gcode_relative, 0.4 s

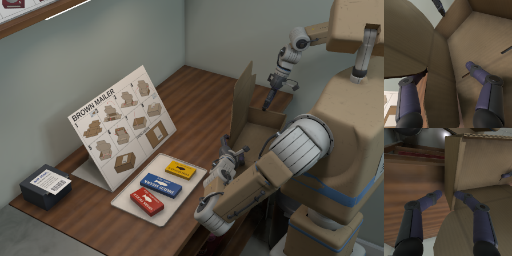R 448 -295 86, 15 34 -93, -31 91 28, 24, tips 0 -20 146, 0 21 146. L 416 -40 45, 44 -86 -26, -70 -14 -70, 67, tips 0 45 146, 0 -38 147. Base. Camera -327 1030 1058, 54 -61 -58, -75 -67 0

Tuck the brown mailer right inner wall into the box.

T1 G91 G1 X-4.2 Y15.7 Z33.7 A1.2 B-1.1 C-2.3 S23.4
T1 M100 (index) 0.0 -0.4 1.3
T2 G91 G1 X-9.0 Y4.2 Z2.6 A-4.3 B11.3 C4.5 S98.8
T2 M100 (thumb) 0.0 7.5 -0.7
T2 M100 (index) 0.0 -15.2 -0.7
